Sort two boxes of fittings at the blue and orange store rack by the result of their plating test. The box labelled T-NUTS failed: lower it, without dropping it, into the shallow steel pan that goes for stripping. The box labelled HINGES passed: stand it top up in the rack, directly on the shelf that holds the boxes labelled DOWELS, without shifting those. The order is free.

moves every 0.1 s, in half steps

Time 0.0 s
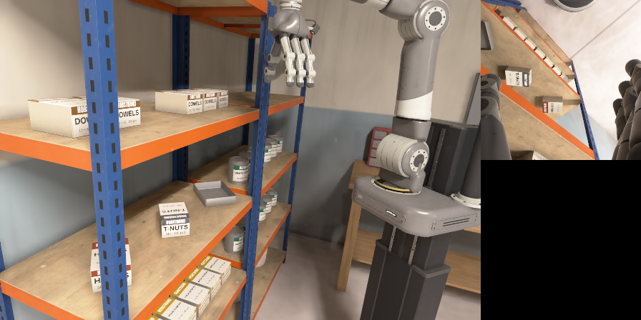C517 R532501475500600500538500407153t500408676i530590678m500590678r470590678e627457483

hold
Ri500503499r500503499
Ri500513494r500513494
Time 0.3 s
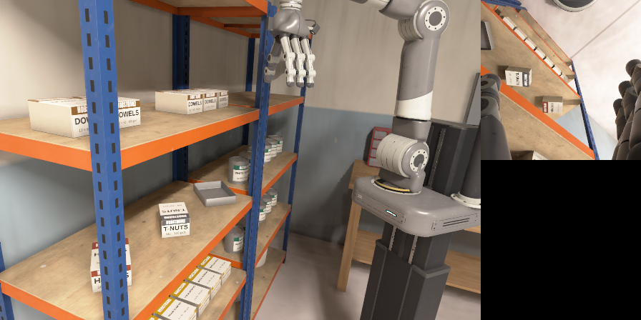C517 R532501475500600500538500407153t500408676i530592678m500590678r470592678e627457483

Ri500520490r500520490
Ri500528483r500528483
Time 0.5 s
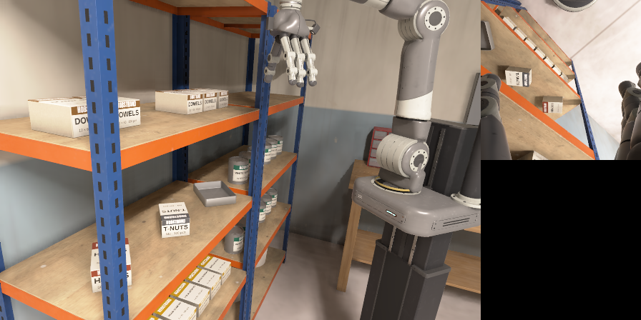C517 R532501475500600500538500407153t500408676i530605671m500590678r470605671e627457483

Ri500522485r500522485
Ri500512491r500512491
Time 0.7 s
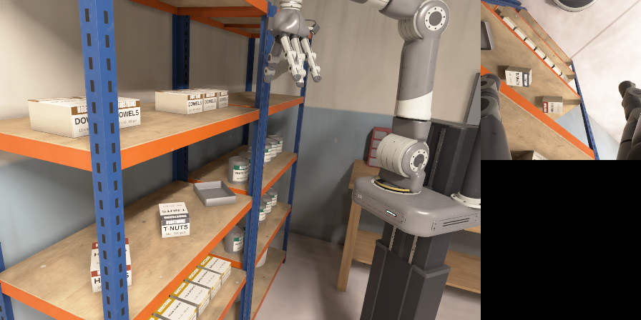C517 R532501475500600500538500407153t500407676i530620661m500590678r470620661e627457483

Ri500506495r500506495
Ri500503497r500503497
hold
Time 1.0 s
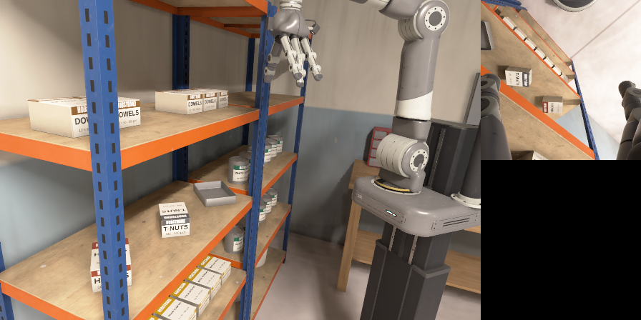C517 R532501475500600500538500407153t500407676i530622659m500590678r470622659e627457483

R497504498501508498500i500503498r500503498
R494512494502520497500i500504496r500504496
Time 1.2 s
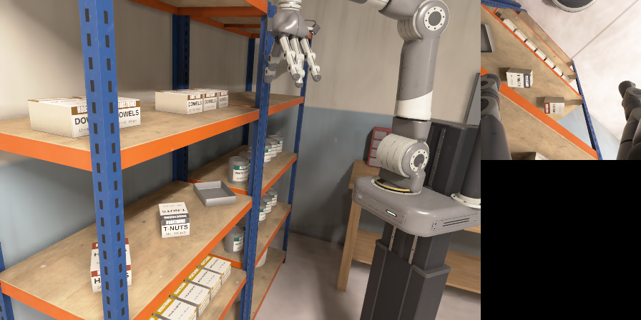C517 R532502475501600500533500406153t500407676i530623659m500590678r470623659e627457483

R489524491502532492500i500503497r500503497
R488532489502544488500i500501499r500501499
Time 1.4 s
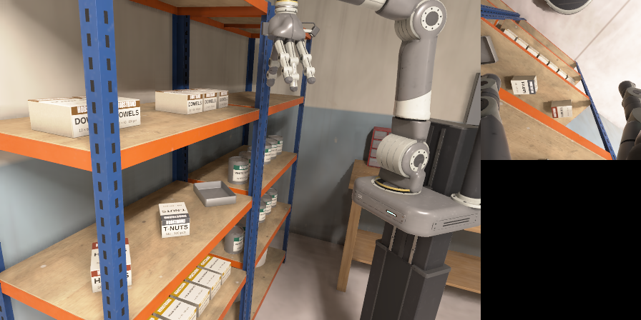C517 R531505474505600501519500402153t500407676i530625657m500590678r470625657e624457482

R487540486502556485500
R488548484500568484500
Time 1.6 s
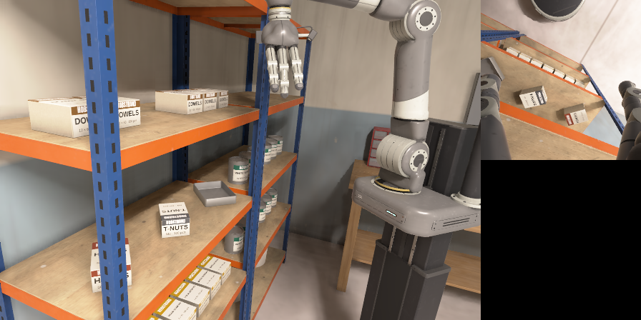C517 R529509472511599500496500400153t500407676i530625657m500590678r470625657e620458481

R487556483497574482500
R488558481494574483500
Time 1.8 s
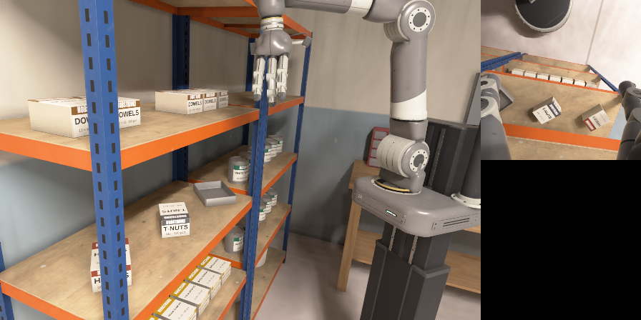C517 R528516470517598494467500406153t500407676i530625657m500590678r470625657e615459479

R484558479491574483500
R482556476488574484500
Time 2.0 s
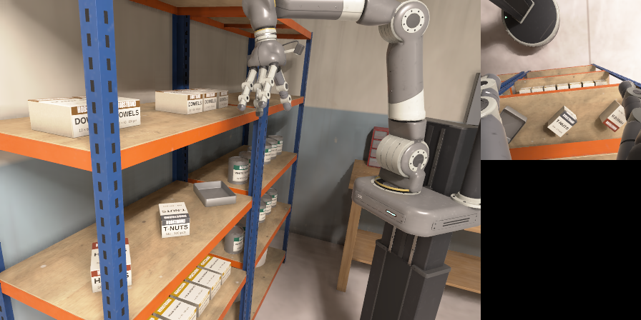C517 R526522467521597485441501419153t500407676i530625657m500590678r470625657e611460479

R476556473485574487500
R471556474484572488500
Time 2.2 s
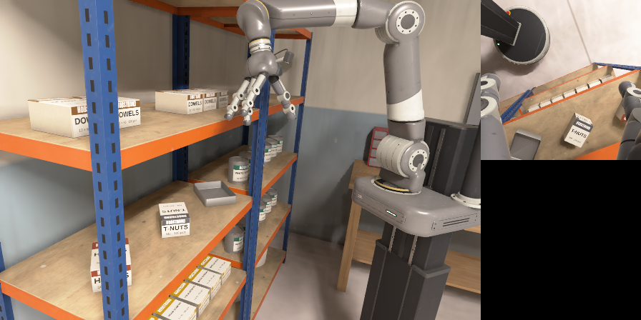C517 R523529464521594474421501439153t500407676i530625657m500590678r470625657e608460478

R469550478483566490500
R468542479482556495500
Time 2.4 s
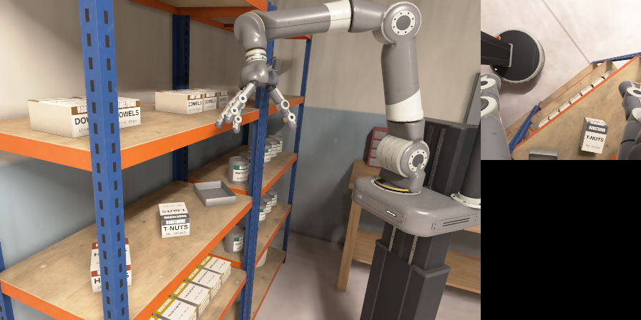C517 R520534461517592464408501460153t500407676i530625657m500590678r470625657e606461478

R470534483485544498500
R476524486488532500500
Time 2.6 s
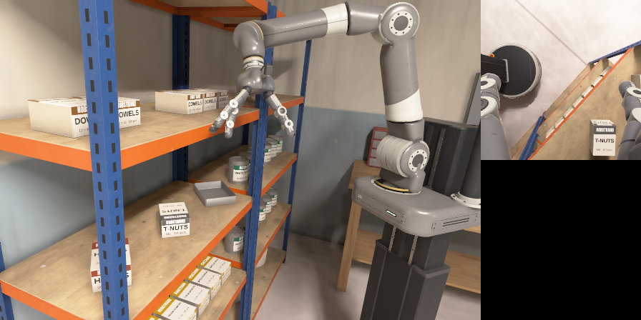C517 R516538459512590458403501474153t500407676i530625657m500590678r470625657e605461478

R484514491493520500500
R495506497496508502500
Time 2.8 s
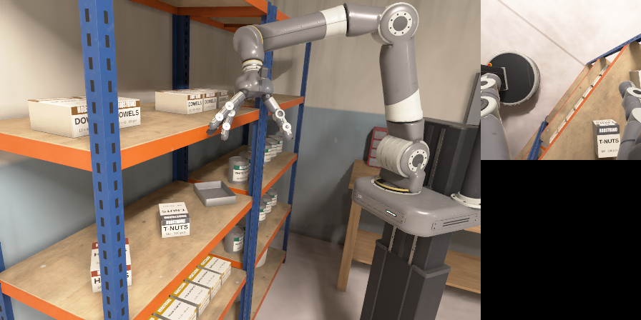C517 R515539459510589455402501480153t500407676i530625657m500590678r470625657e605461478

hold
R500498500
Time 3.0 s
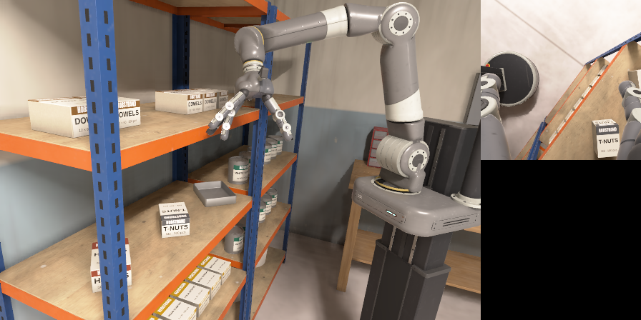C517 R515539459509589455402500480153t500407676i530625657m500590678r470625657e605461479

hold
R500502500
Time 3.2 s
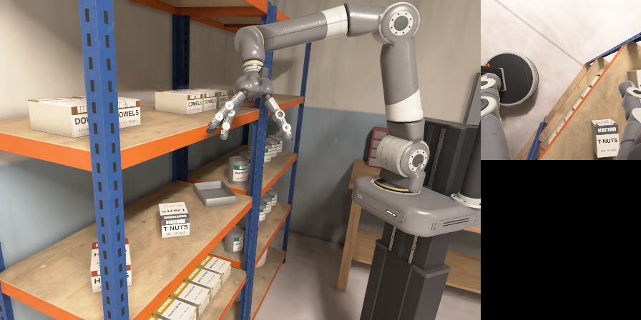C517 R515539459509589455402500480153t500407676i530625657m500590678r470625657e605461479

R500510500e499512497
R500522500e499526497
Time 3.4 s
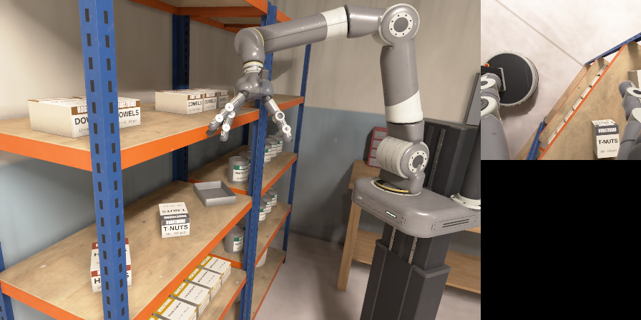C517 R515541459509589455402500480153t500407676i530625657m500590678r470625657e605462478

R500534500e500536500
R500542500e500540500
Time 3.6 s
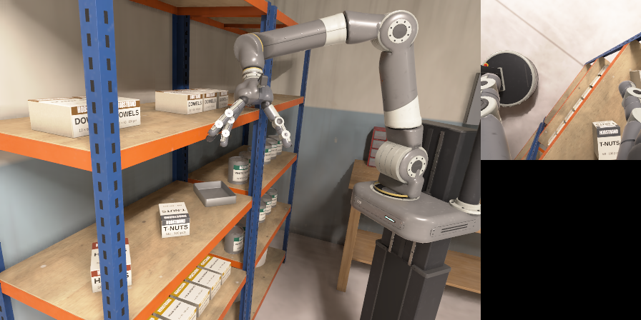C517 R515545459509589455402500480153t500407676i530625657m500590678r470625657e605466478

R500550500e498542499
R500550500e498542499
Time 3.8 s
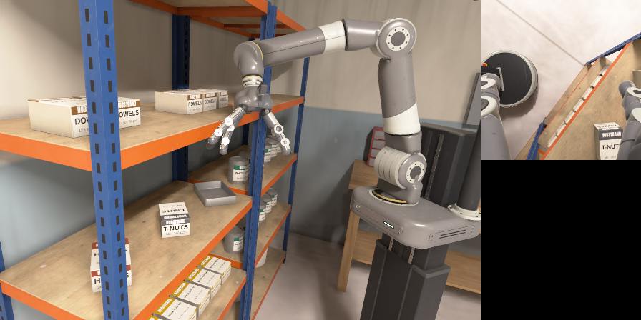C517 R515551459509589455402500480153t500407676i530625657m500590678r470625657e605471478

R500546500e500542500
R500542500e500542500
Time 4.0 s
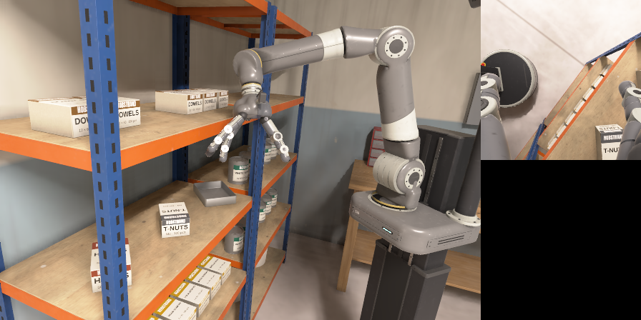C517 R515556459509589455402500480153t500407676i530625657m500590678r470625657e605475478

R502540501e500542500
R500540500e500542500
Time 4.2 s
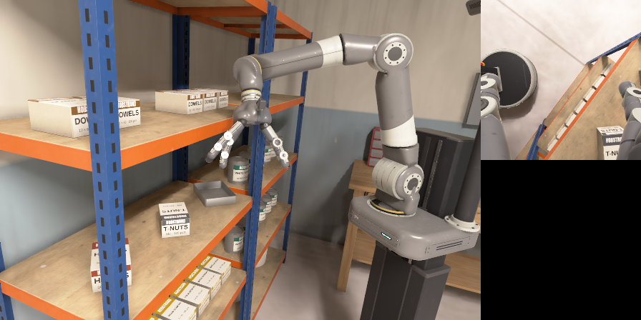C517 R515560459509589455402500480153t500407676i530625657m500590678r470625657e605480478

R500542500e500542500
R500542500e500542500
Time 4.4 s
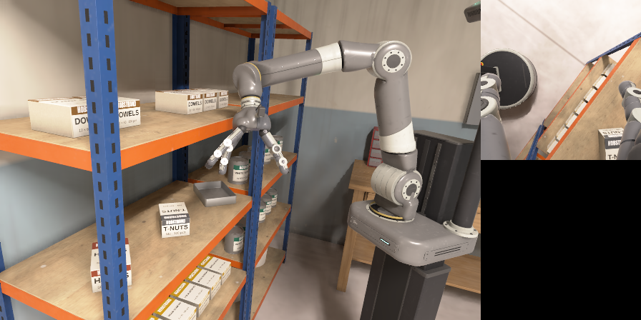C517 R515565459509589455402500480153t500407676i530625657m500590678r470625657e605485478

R500542500e500542500
R500540500e500542500
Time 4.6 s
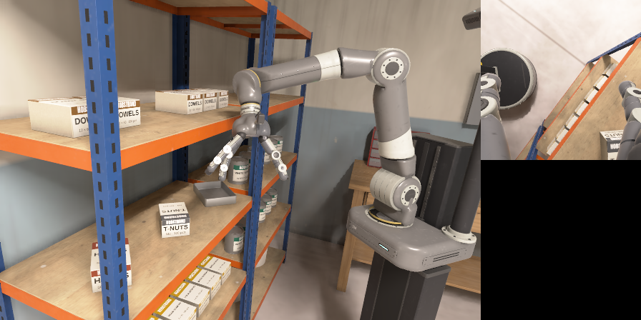C517 R515570459509589455402500480153t500407676i530625657m500590678r470625657e605489478

R500542500e500542500
R500540500e500542500
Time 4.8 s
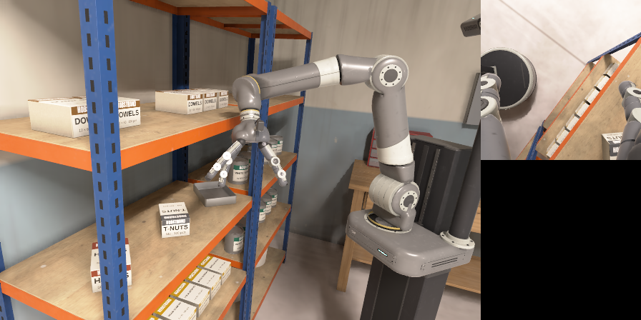C517 R515575459509589455402500480153t500407676i530625657m500590678r470625657e605494478

R500540500e500542500
R500540500e500542500
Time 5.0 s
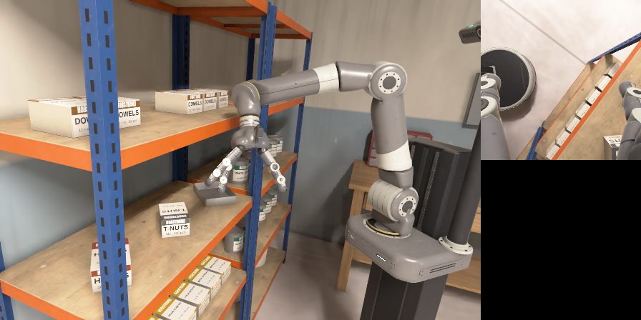C517 R515579459509589455402500480153t500407676i530625657m500590678r470625657e605499478

R500540500e500542500
R500536500e502540501
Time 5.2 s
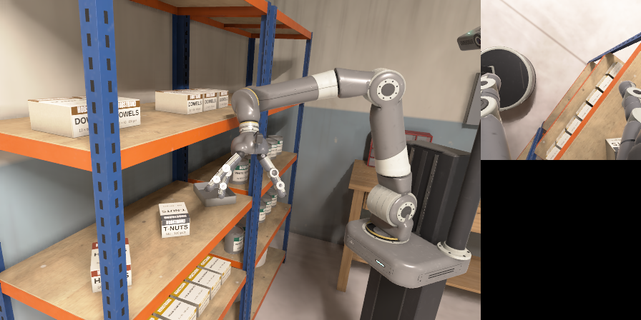C517 R515584459509589455402500480153t500407676i530625657m500590678r470625657e605503478

R500526500e502538501
R500514500e502524501
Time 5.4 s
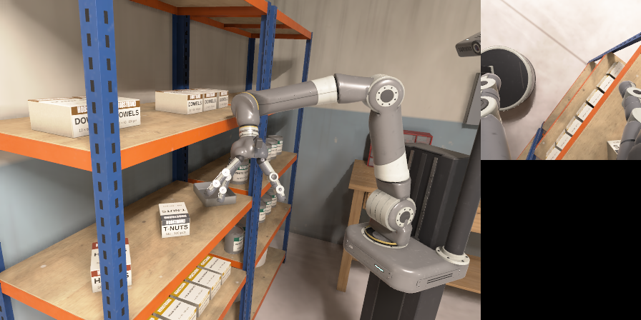C517 R515586459509589455402500480153t500407676i530625657m500590678r470625657e605508478

hold
hold
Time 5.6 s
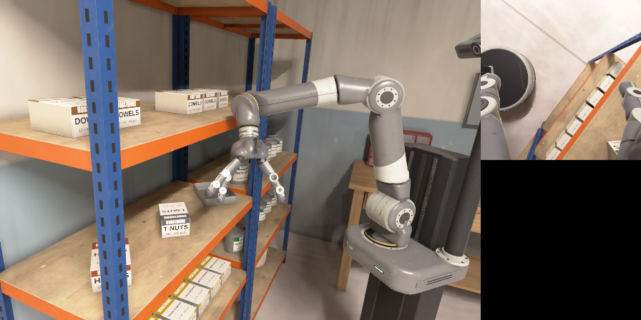C517 R515586458509589455402500480153t500407676i530625657m500590678r470625657e605509478

hold
hold
hold
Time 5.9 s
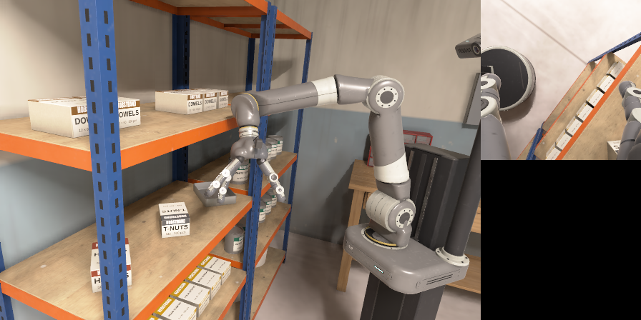C517 R515586459509589455402500480153t500407676i530625657m500590678r470625657e605509478

R500506509494508499500
R498514515489518496500
